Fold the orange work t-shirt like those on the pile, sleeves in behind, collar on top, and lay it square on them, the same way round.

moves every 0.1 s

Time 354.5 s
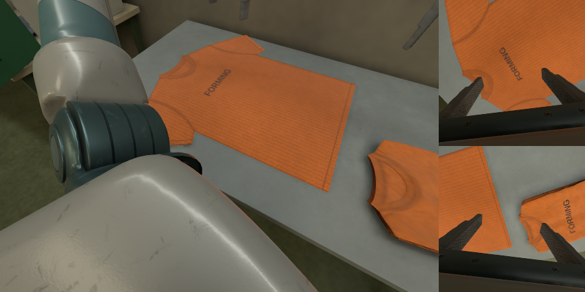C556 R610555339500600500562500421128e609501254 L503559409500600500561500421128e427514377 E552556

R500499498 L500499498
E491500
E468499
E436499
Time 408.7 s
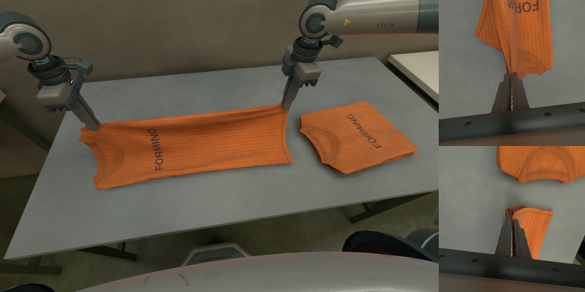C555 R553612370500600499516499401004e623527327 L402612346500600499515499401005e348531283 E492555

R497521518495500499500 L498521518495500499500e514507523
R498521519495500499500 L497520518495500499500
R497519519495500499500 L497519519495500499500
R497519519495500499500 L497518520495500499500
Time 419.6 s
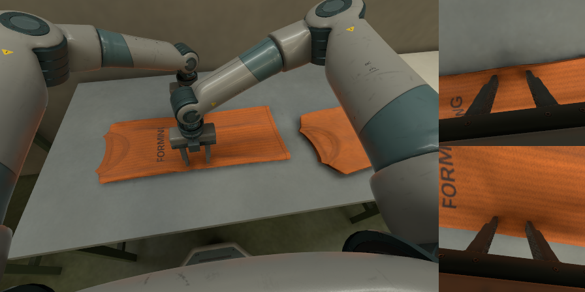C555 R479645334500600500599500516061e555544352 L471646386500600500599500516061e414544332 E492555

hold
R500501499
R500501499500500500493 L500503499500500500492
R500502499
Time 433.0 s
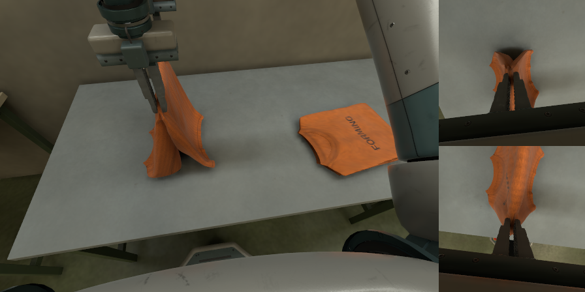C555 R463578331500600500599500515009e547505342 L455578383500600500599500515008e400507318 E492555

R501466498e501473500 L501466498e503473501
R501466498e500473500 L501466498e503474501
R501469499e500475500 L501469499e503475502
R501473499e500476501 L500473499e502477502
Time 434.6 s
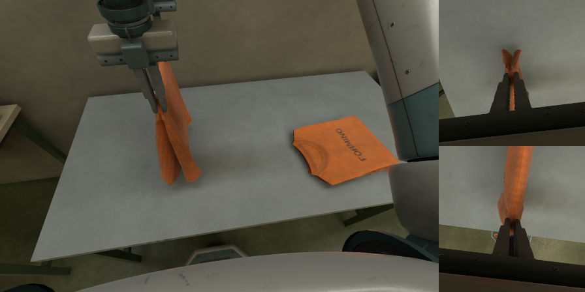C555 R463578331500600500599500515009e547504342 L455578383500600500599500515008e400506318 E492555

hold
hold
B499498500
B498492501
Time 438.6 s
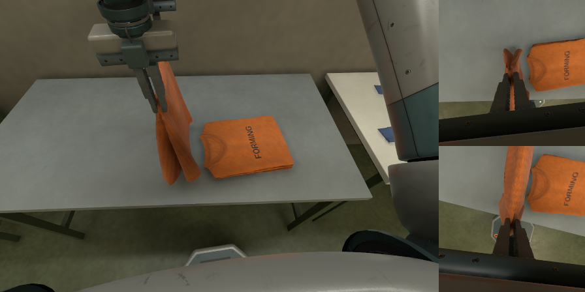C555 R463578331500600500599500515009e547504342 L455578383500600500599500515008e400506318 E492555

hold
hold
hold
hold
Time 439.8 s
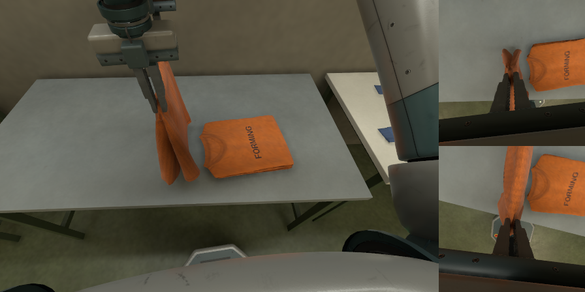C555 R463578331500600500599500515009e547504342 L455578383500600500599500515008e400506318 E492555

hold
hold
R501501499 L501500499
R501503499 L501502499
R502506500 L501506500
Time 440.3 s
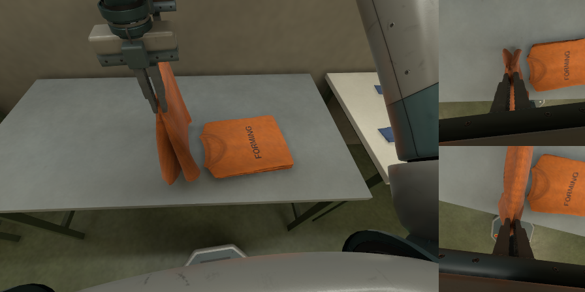C555 R463578331500600500599500515009e547504342 L455578383500600500599500515008e400506318 E492555

R502509501 L502510501
R504513502 L503514502
R506516503 L505516502
R509517503 L508516503
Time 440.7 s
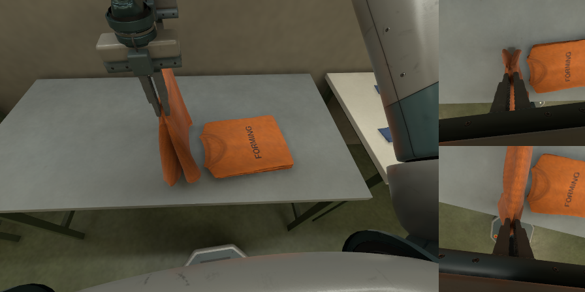C555 R464582332500600500599500515009e548507343 L456583384500600500599500515008e401509320 E492555

R512517502 L512516502
R517514502 L518514502
R522512502 L522512502
R525510502500499500500 L525509503e522506510
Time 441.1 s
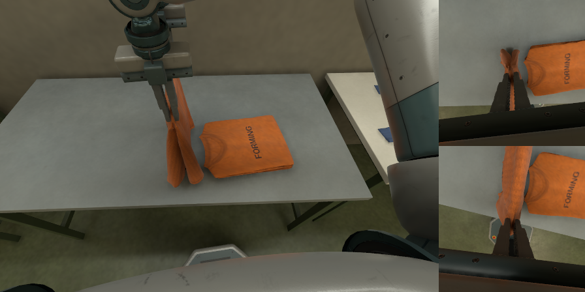C555 R469588334500600500599500515009e553510345 L461588385500600500599500515008e404512322 E492555

R526508503 L526507503
R526505503 L526505502
R526504503e525503500 L526504502
R526504503 L526504503501499500500
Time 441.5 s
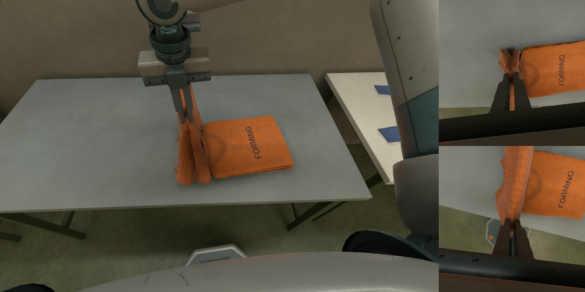C555 R478591335500600500599500516009e561512345 L469591387500600499599500516008e411513325 E492555

R525505503 L525504503
R525505503 L525505503
R525506502 L525506502
R525506503 L525507502
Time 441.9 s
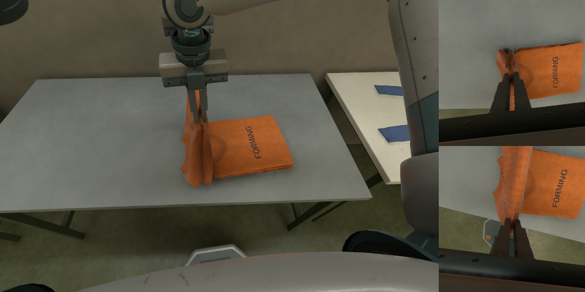C555 R486593337500600500599500516009e570513345 L478593388499600500599501516008e419515328 E492555

R525507502 L524506502e525508507
R523506502 L522506502e524507506
R520506501 L520505502e522507505
R516505501 L517505501e518508504
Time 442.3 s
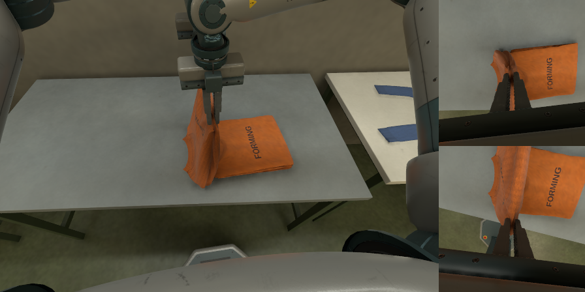C555 R493595338500600500599500516009e578515344 L485595389499600500599501516008e426517329 E492555

R513504501 L513504501e515509504
R509502501 L509503500e511507503
R506501500 L505501500e508505502
hold
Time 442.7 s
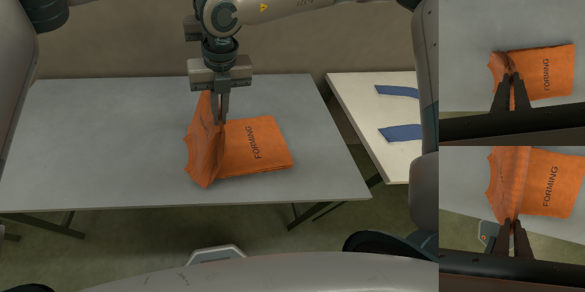C555 R498597338500600500599500516009e581517344 L489597390499600500599501516008e430518330 E492555

hold
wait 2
R499499499500499500500
hold
L498499498
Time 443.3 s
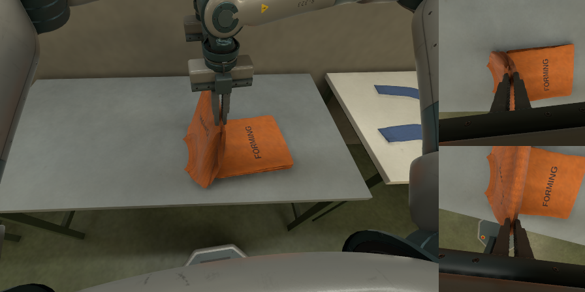C555 R498597338500600500599500516009e582517344 L490597390500600500599500516008e430518330 E492555

hold
hold
L499498499
hold
hold
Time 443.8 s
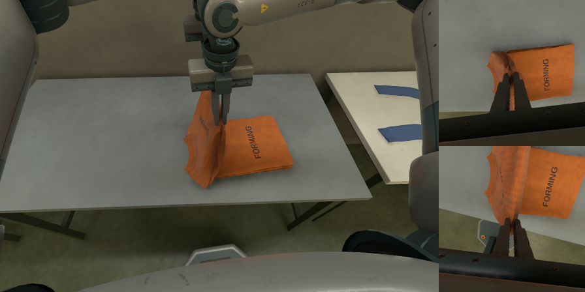C555 R498597339500600500599500517009e582517344 L489597390500600500599500516008e430518330 E492555

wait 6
L499499498
R498499498 L498499498 B500499500
R497499498 L497499498 B500498500
R496499497 L495499498 B500497500
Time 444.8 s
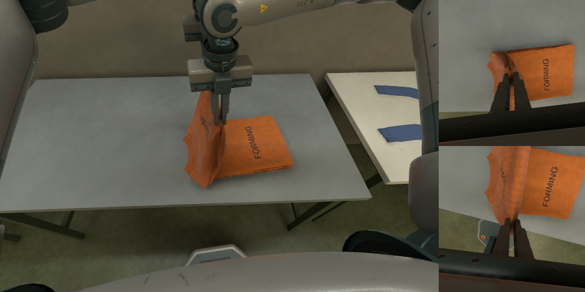C555 R498597338500600500599500517009e581517344 L489597390500600500599500516008e429518330 E492555

R495499497 L494499497 B501496500
R494499497 L493498497 B501494500
R492499497 L492499497 B501493500
R492499497 L492499497 B501493500
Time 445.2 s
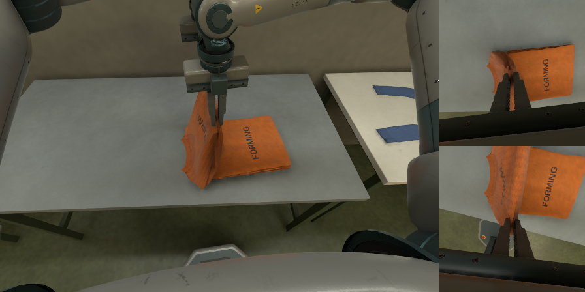C555 R496597338500600500599500517009e579517344 L486597390500600500599500516008e427518330 E492555

R490499496 L491499496 B501492500
R488499496 L488498496 B501491500
R487499495 L487498495 B501490500
R487499495e486498502 L487499495 B501490500
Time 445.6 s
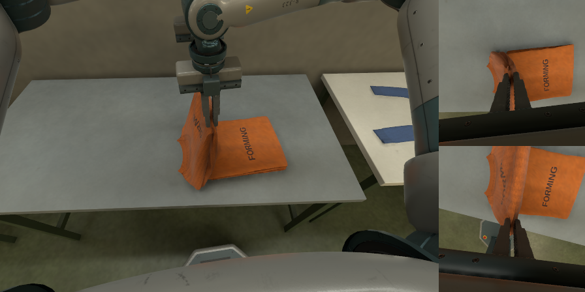C555 R492597337500600500599500517009e576517345 L483597389500600500599500516008e423517329 E492555

R486499495 L486499495 B501489500
R485499495 L484499495 B501488500
R484499495 L484499494 B501487500
R483499495 L483499494e487499497 B501486500
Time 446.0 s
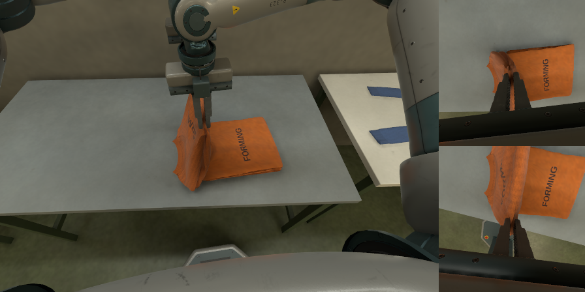C555 R487597336500600500599500517009e570516346 L478597387500600500599500516008e417517328 E492555

R482499494 L482499494e486498496 B502486500
R482499494 L482498495e486499496 B502485500
R481499494 L481498495e485500496 B502485499
R480499494 L481499494e484501496 B502484500
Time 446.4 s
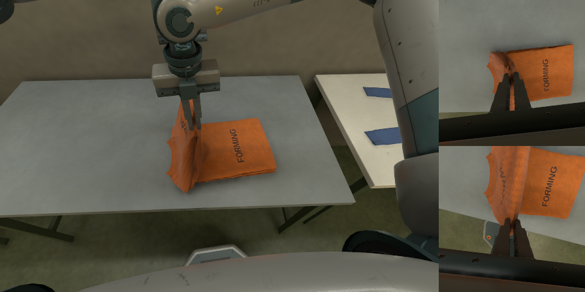C555 R480597334500600500599500517009e563515346 L471597386500600500599500516008e412515326 E492555

R480498494 L480498493e484501496 B502484500
R479498494 L479499493e484501496 B501484500
R479499494 L479499494e483501495 B501484500
R479499493 L479499493e483502495 B502483500
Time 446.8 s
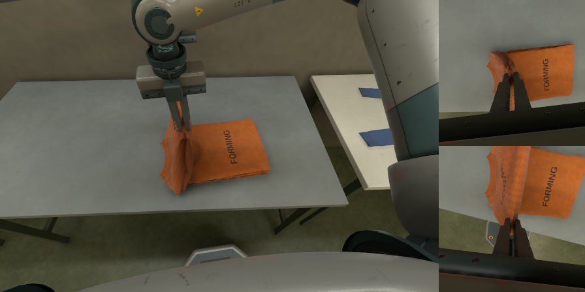C555 R474597332500600500599500517009e556515347 L465597384500600500599500516008e406515324 E492555

R479499493 L478499493e484501495 B502482500
R479499494 L479499494499500500500 B502483500
R480499494 L479499494 B502483500
R479499493 L479498493 B502483500
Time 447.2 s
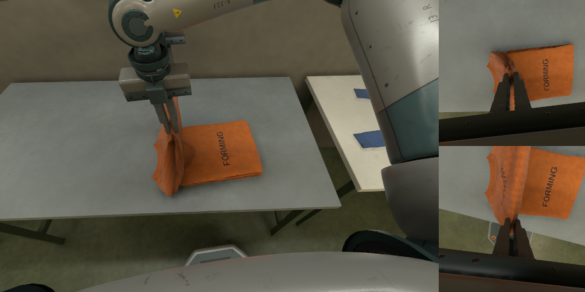C555 R466597330500600500599500517009e548515346 L457597382500600500599500516008e399514321 E492555

R479499493 L478499493 B502483500
R479499493 L479498493 B502483500
R479499493 L479498493 B502483500
R480499493 L480499494 B502483500
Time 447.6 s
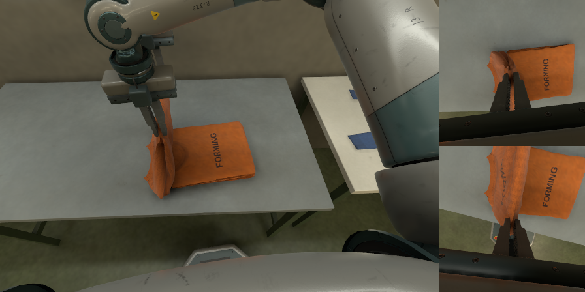C555 R459597329500600500599500517009e541515345 L450597380500600500599500516008e393514319 E492555

R480499493e479500496 L480499494 B502484499
R481499494 L481499494e487500493 B501484500
R481499494 L481498494e488499493 B501485500
R482499494 L482498494 B502485500
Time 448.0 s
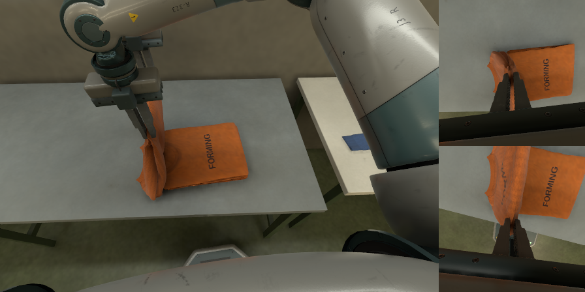C555 R452597327500600500599500517009e534515344 L443596379500600500599500516008e387514316 E492555

R483499494 L483499494 B502486500
R484499496 L483500495 B501486500
R485499495 L484499495 B501487500
R485499495 L485498494 B502487500
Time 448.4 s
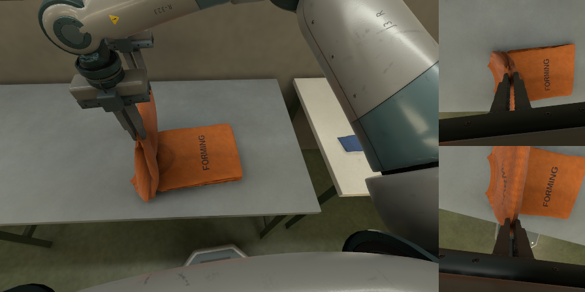C555 R446597325500600500599500517009e528515342 L437597377500600500599500516008e383514313 E492555

R486499495 L487498495 B502488500
R487499496 L487499496 B501489500
R488499496 L488499496 B501490500
R489499495 L489499495 B501491500
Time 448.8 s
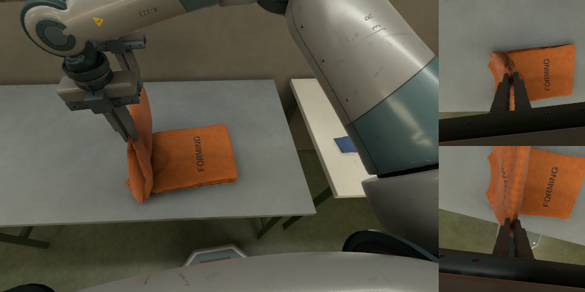C555 R441597324500600500599500517009e523516341 L432597376500600500599500516008e379515311 E492555

R490499496 L490498496 B501492500
R492499496 L491499497 B501493500
R493499496 L493498497 B501493500
R494499497 L494499497e498499498 B500494500
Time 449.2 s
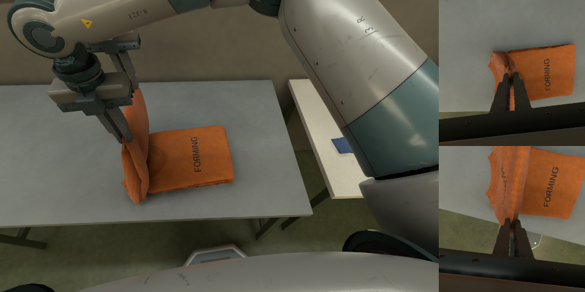C555 R438597323500600500599500517009e520516340 L429597375500600500599500516008e377515309 E492555

R495498498 L496498497 B500495500
R497498497 L497498497 B500497500
R498499498 L498498498 B500498500
R498499498 L498499499
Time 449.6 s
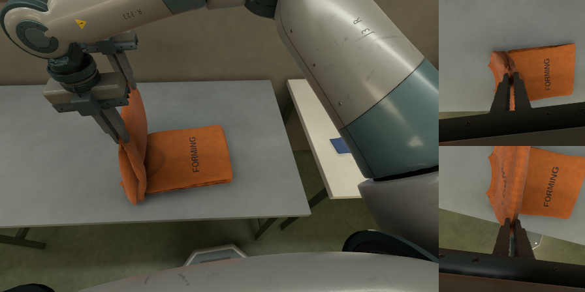C555 R436597323500600500599500517009e519517340 L427597375500600500599500516008e376514308 E492555

hold
R501499499
hold
hold
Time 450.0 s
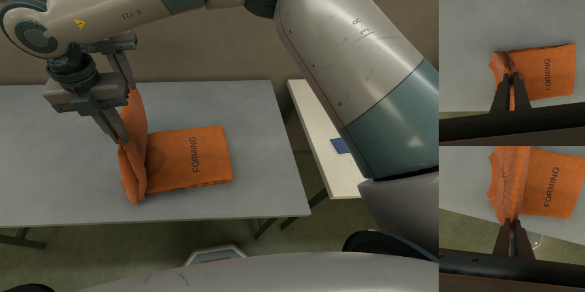C555 R436597323500600500599500517009e519517340 L427597375500600500599500516008e376514308 E492555

hold
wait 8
R502499499 L502499499
R504500499 L504500499
R506502500 L506502500
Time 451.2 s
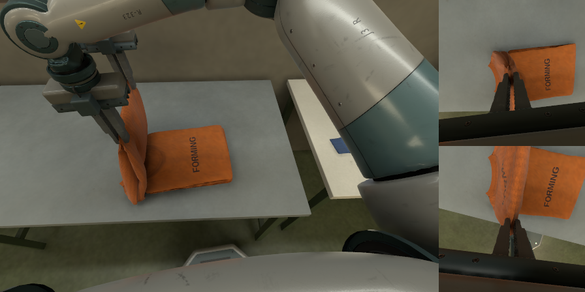C555 R436597323500600500599500517009e519517340 L427597375500600500599500516008e377514308 E492555

R509504500 L509503500
R512505501 L511505501
R514507501 L514507501
R517509502 L517509502
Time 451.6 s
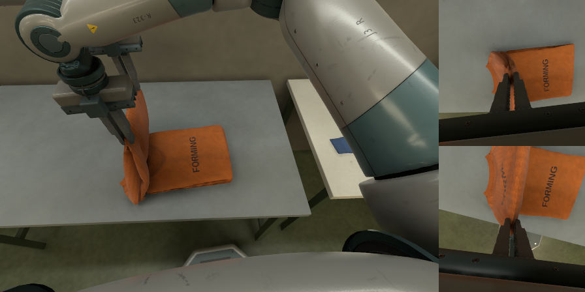C555 R439598323500600500599500517009e522518341 L430598375500600500599500516008e378515310 E492555

R519511502 L520510502
R522513503 L522512503
R524514503 L524514503
R525516503 L526516503
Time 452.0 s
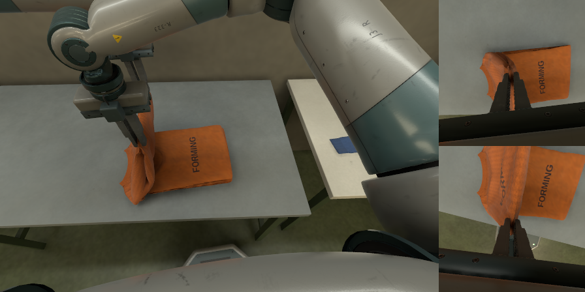C555 R446603325500600500599500517009e527520344 L437603377500600500599500516008e383518314 E492555

R526517503 L526517503e520509515
R526518503 L526518503e521509515
R525518503 L525518503
R524519502500500501500 L525519502500500501500
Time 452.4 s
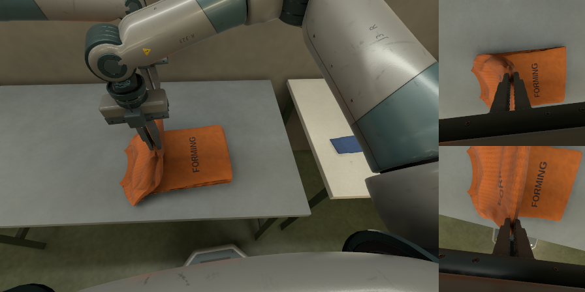C555 R454610326500600500599500517009e534523346 L445609378500600499599500516008e389520318 E492555

R524519502499500502500 L524519502500500502500
R524520502499500503500 L524520502500500503500
R524520502499500504500e529514507 L524520502500500504500
R523521502500500504500 L523521501500500505500
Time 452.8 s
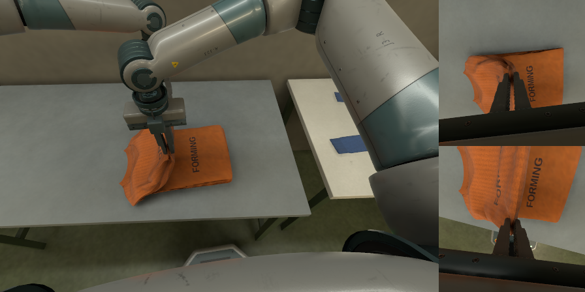C555 R462617327497600499599504517009e543527349 L453617379497600499599503516008e397524323 E492555

R523521502499500505500 L523520502500500505500
R522521501499500505500 L522521501500500505500
R522522502499500505500 L522522502500500504500e533514514
R522522502500500504500 L522522502500500504500
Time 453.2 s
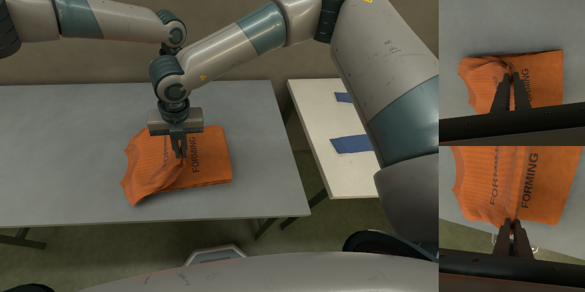C555 R469624328491600498598509516009e554533351 L460624380491600498598509516008e407528328 E492555

R522522502500500504500 L522522502500500504500
R522522501499500504500 L522521501500500505500
R522522501499500505500 L522521501500500505500
R522521501499500505500 L522521501499500505500
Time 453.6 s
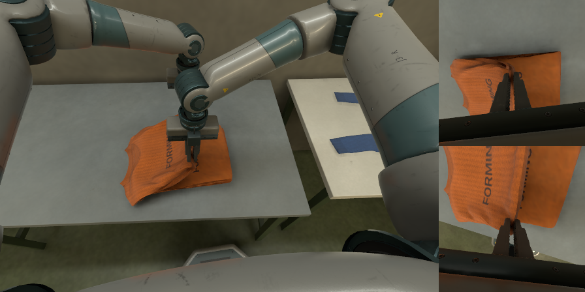C555 R476632329486599497598514516009e564539351 L468632381486599498598515516008e417532332 E492555

R522522502500500505500 L522522502499500504500
R521522502500500504500e530519497 L521522502500500504500
R521522502500500504500e530517496 L521522501500500504500
R521522501499500504500 L521521501500500505500
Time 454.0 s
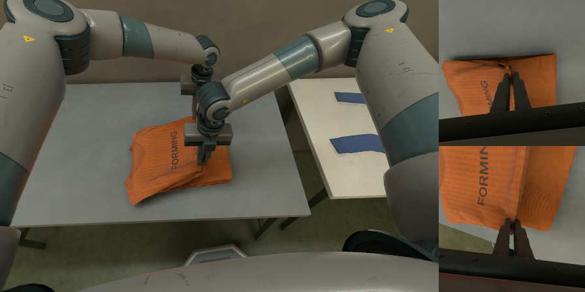C555 R483640330481598497597520516009e574546350 L475640382481598497597520516008e428539334 E492555

R521521501499500505500 L521521501500500505500
R521521501499500505500 L522521502500500504500
R521521502499500505500 L521521502500500504500
R520519502500500504500 L519519502500500504500
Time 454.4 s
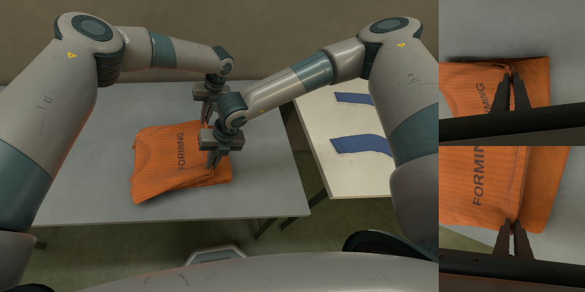C555 R491648331475597496595525516009e585552348 L482648383475597496596525516008e440547335 E492555

R518517501500500503500 L517517501500500504500
R516514501500500503500 L515514501500500503500
R513512500 L513511500500500503500e524524496
R510509500500500502500 L511509500
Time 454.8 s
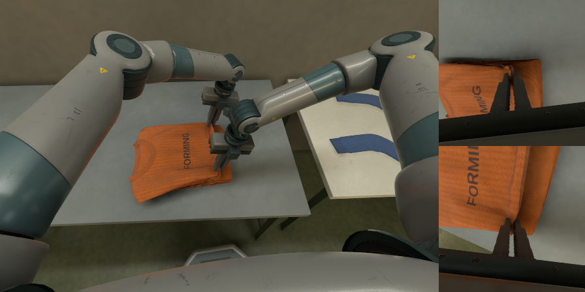C555 R496653332471596495594529516009e593557345 L488653384471596495594529516008e450554334 E492555

R508507500500500502500 L509507500
R506505500 L505505499501500501500
R504503500 L504503499
R502502499 L502501499
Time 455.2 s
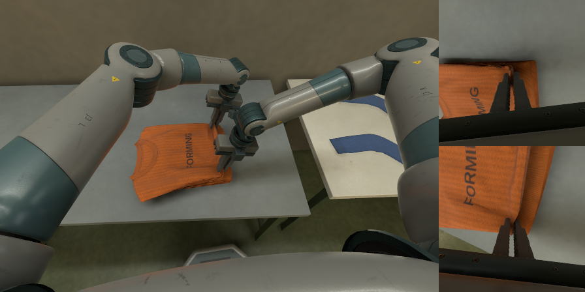C555 R499655332469595495594531516009e597559343 L490656384470595495594531516008e453558333 E492555

hold
L499499499500500500500
hold
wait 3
R501499499 L501499499
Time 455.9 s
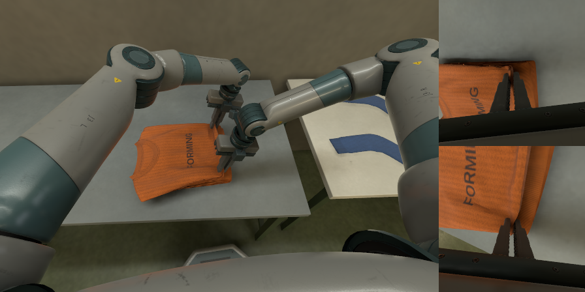C555 R499656333469595495594531516009e598559343 L491656384469595495594531516008e454558333 E492555

R503499499 L502499498
R506498498 L504498498
R507498498 L506497498
R507498498 L506497498
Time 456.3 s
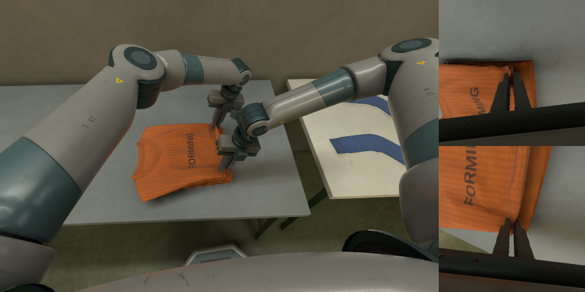C555 R501655332469595495594531516009e599559343 L492656384469595495594531516008e455558333 E492555

R505498498 L506498498499500500505
R503498498 L505498498500500498500
L504499499500500497510
R500499499 L503498499501500496500
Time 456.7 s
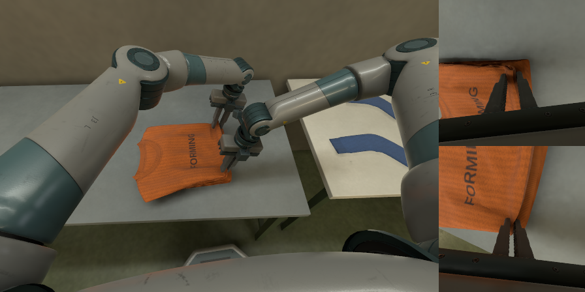C555 R502655332470595495594531516009e600558342 L494655384471596495594530515021e456558333 E492555

L502499499501499495511
L502499499501499495500
L503499500501500494509
L506498500501500494500
